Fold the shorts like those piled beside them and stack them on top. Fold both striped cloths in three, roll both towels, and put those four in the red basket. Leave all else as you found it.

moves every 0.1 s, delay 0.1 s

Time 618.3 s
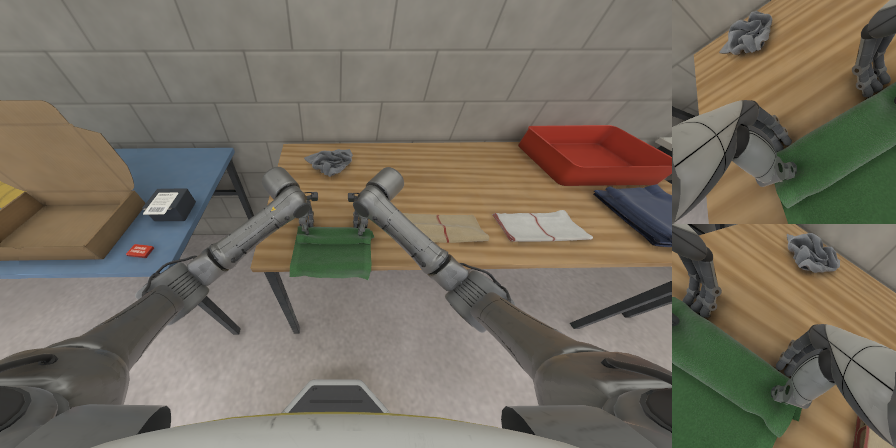C549 R519653376488594469491530595023t515531635i525571636m506570636r489571631e578624300 L474653377513594469493469405025t515470634i525428635m506429635r489429631e411619301 E500549

R500500498496500500500t501506500i500493500m500494500r500495500 L500500498498500500500m500504500r500505500
R499499498497499500500t501507500i500494500m500495500r500495500 L500499498497500500500t501496500i500504500m500504500r500505500
R500499498497499500500i500494500m500495500r500495500 L501498498497500500500t501496500i500504500m500504500r500505500
Rt501507499i500492499m500494499r500495500 L501499498498501500500t501496500i500504500m500504500r500505500
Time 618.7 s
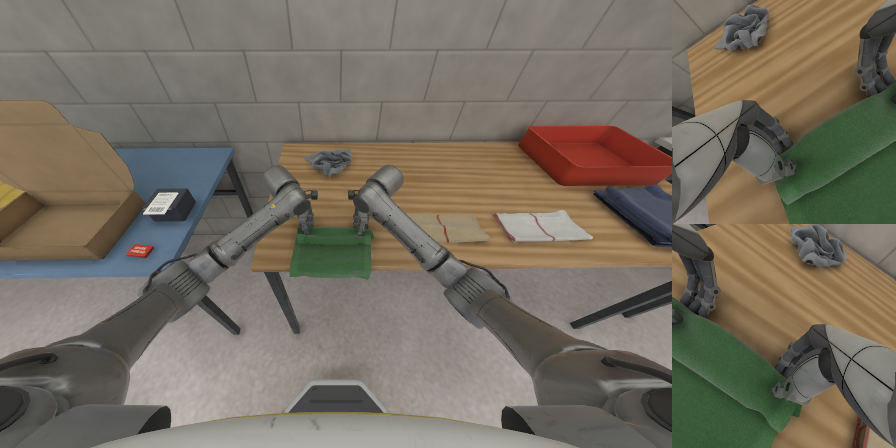C549 R519653376489593464491535593014t516534636i525565636m506565636r489565631e577623301 L474653376512593465493466406018t516467634i525432635m506433635r489435631e412619302 E500549

Rt501504498i499492499m500493499r500495500 L500499498498501500500t501495500i500504500m500505500r500505500
Ri499492499m500493499r500494500 Lt501495500i500504500m500505500r500505500
Ri499493499m500498499r500494500 Lt501494500i500505500m500506500r500506500
Ri500494499r500494500 Lt501494500i500505500m500506499r500506500
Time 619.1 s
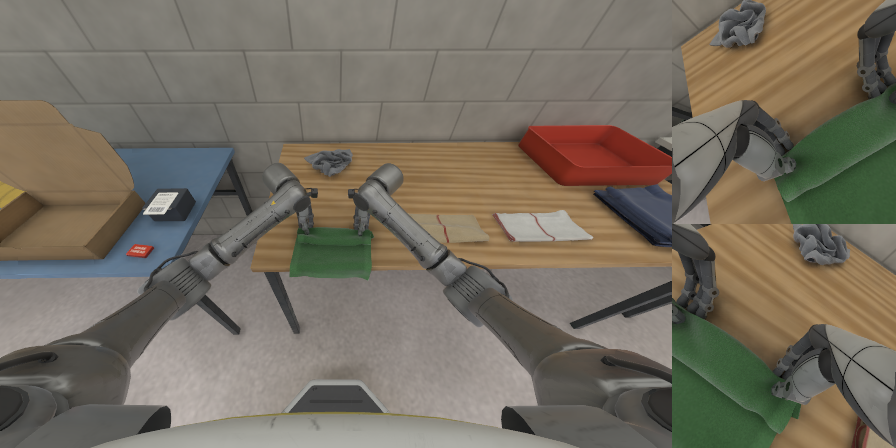C549 R519653375489592462490537592010t516533635i525557636m507561636r489559632e577623302 L474653376512592462492463408011t516464635i525437635m506437636r489441632e412618303 E500549

Rt502518495i498493497m500494497r500494499 Lt501493499i500505500m500507499r500506500
Rt504531489i497487493m499489495 Lt501497499i500506500m500507499
Rt505540482i495482490m499486494 Li500506500m500507499r500503499
R500499499t505539482r500499500 Li500507499m500508498
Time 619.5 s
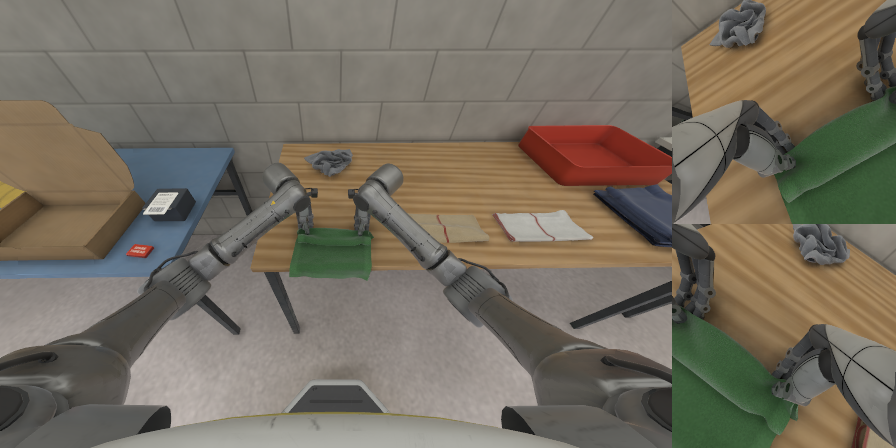C549 R519653375489592462490537592007t516535635i525554635m507561636r489552631e577623301 L474653376512592462492463408005t516462635i525441636m506441637r489447632e412618303 E500549

Rt505538483i495484492 Lt501489497i499505498m500505497
Rt505537484 Lt503474491i497511495m499508495
Rt505537483i495482491 Lt505462484i495517491m499511493
Rt505536483i496480491m499485493 Lt505461481i495519490m499513493
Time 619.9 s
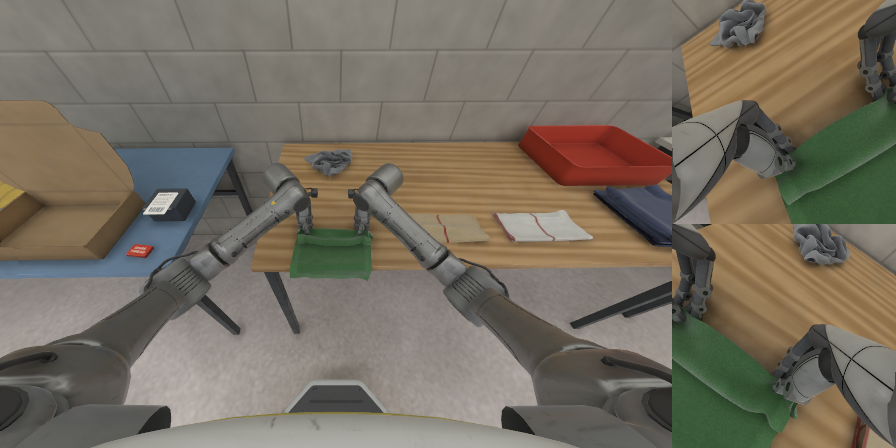C549 R519653375489592462490537592004t516538634i524555635m506561637r488553632e577623302 L474653376512592462492463408002t516462635i526445636m507443637r489449631e412618303 E500549

Rt505536483 Lt505462482
R500499499502501500500t505536483 L500498499502499500500t505463482
R501496499507501500500t505537483 L499495498507499500500t505463482
R502493498511501500500t505537483 L499492497511498500500t505463482
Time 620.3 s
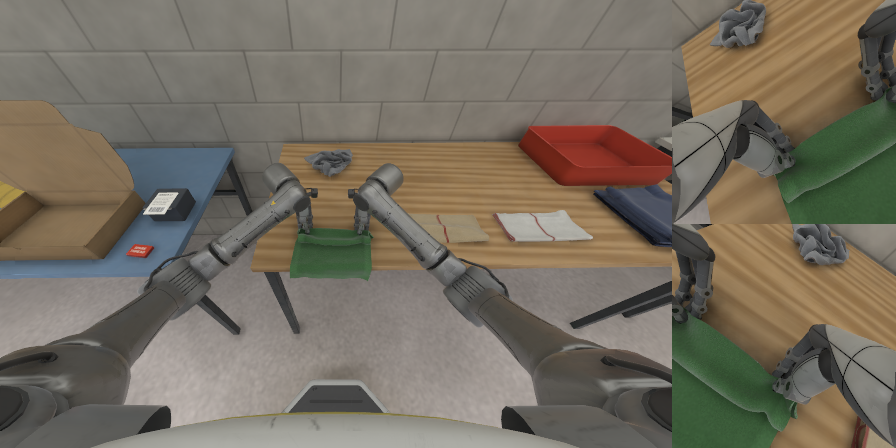C549 R519653375488592463491536593003t517538634i525554636m505560637r488553632e577623301 L474653376512592463492464407000t517460635i524445635m507443637r489449631e412618303 E500549

R502491497513502500500t505537483i495480490 L499491497513498500500t505463482
R502491497514502501500t505537483m501485493 L499492497513498500500t505463482i496520490
R502491498513502501500t505536483 L499492498513499499500t505463482
R502493499514502500500t505536483i495479490 L499492499514498499500t505463482
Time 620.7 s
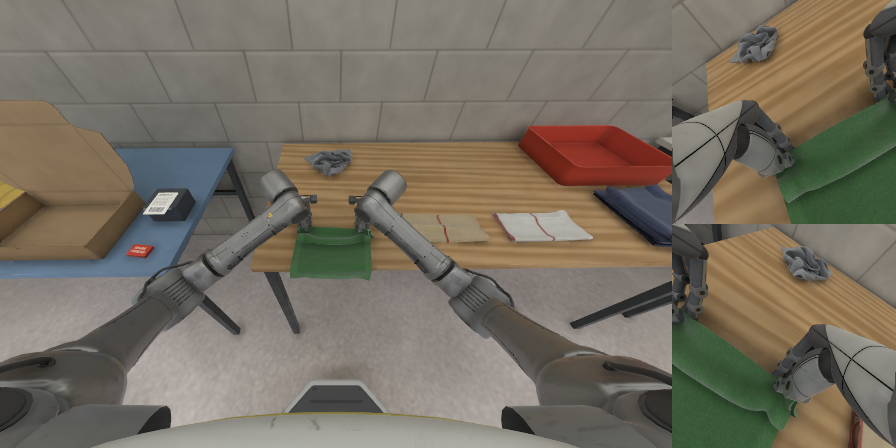C549 R519650376487597479493520598002t517539634i525555636m506561637r488553632e580627296 L474650376513597479495480402000t517459635i524444636m507442637r489449631e409621298 E500549

R501493501515502500500t505536483i495478490 L498493500515498500500t505463482
R501494501516502501500t505536483m497484492 L498494501516497500500t505464482
R501494502517502501500t505536483 L499495502517497500500t505464482
R501495502517502501500t505537483i494477489e507510483 L500495502517498499500t505464482
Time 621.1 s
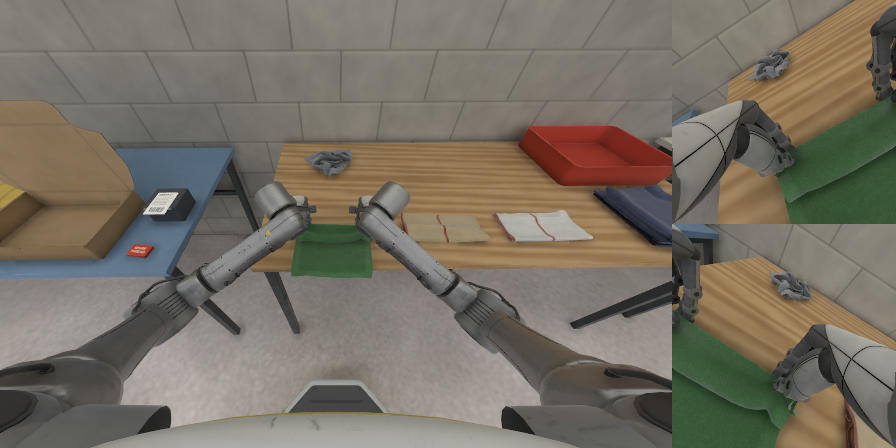C549 R520647377486599500496499600002t517540634i525555636m509560638r488553632e583631290 L473647377514599500498501400000t517459635i525444636m507442637r489449631e406625291 E500549

R501495502517502501500t505537482e506509483 L499495502517498499500t505464482
R502495503517503501500t505537482m497484491 L499495502517498500500t505464482
R501495503518503500500t505537482m497483491 L499495502517497500500t505464482
R501497503517503500500t505537482 L499496502517497499500t505464482
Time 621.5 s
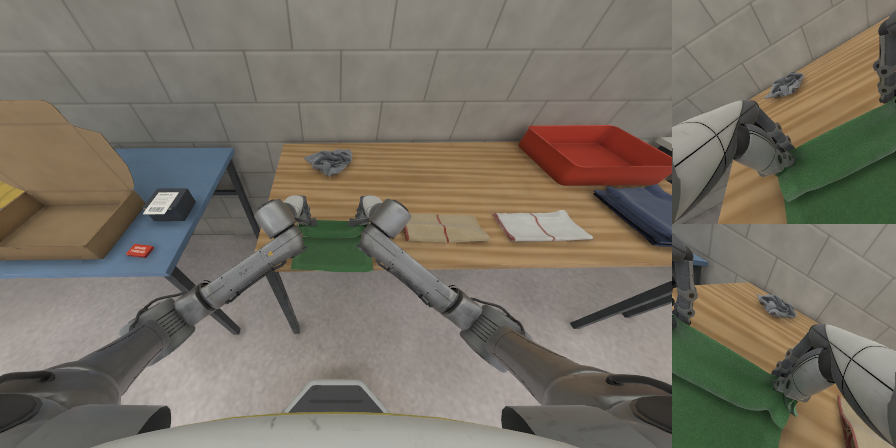C549 R520645379485596524499475597001t517540634i526555636m508561638r488553632e584635282 L473645379514596524501524403000t517458634i525444636m507442637r489449631e405630284 E500549

R501498504517502501500t505537482 L499497504517498499500t505464482e503511482
R501499505517502501500t505537482 L499499505517498500500t505464482e504511483
R502500505517502501500t505537482 L499499505517497500500t505464482e507512483
R502499505517503501500t505537482 L499500505517497499500t504465482
